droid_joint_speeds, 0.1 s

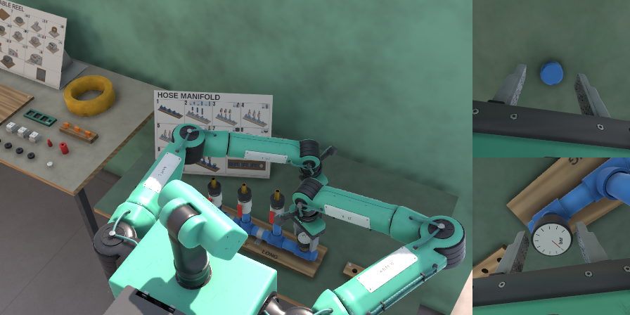R joints 102 33 -106 119 -86 77 111, 472 -97 99, 0 0 -100, 45 89 0, 62. L joints 92 10 -102 72 -92 68 -151, 697 -40 55, 18 -12 -98, -57 -82 -1, 65. Torso joints 545. Base. Camera -440 -440 1443, 59 37 -71, 49 -87 -5

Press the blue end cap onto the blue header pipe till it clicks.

[-0.08, 0.02, 0.08, 0.02, -0.08, 0.07, -1.92, 0.43, -0.01, 0.00, 0.00, -0.01, 0.00, 0.00, 0.00, 0.41, 0.004, 0.000, 0.000, 0.00]
